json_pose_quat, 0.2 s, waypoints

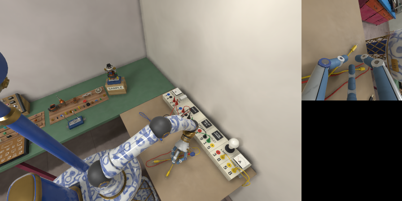R 433 -47 66, -68 -31 -67, -67 64 38, 21, tips 0 -19 147, 16 9 146, -16 9 147. Base. Camera 233 -305 1052, 24 60 -76, 88 -47 -10
{"arm": {"position": [0.433, -0.047, 0.066], "rotation": [0.407, 0.424, -0.809, -0.022], "gripper": 0.021, "thumb": [0.000, -0.019, 0.147], "index": [0.016, 0.009, 0.146], "middle": [-0.016, 0.009, 0.147]}, "base": [0.000, 0.000, 0.000]}

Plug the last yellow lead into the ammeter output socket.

{"arm": {"position": [0.425, -0.051, 0.060], "rotation": [0.407, 0.428, -0.807, -0.021]}}
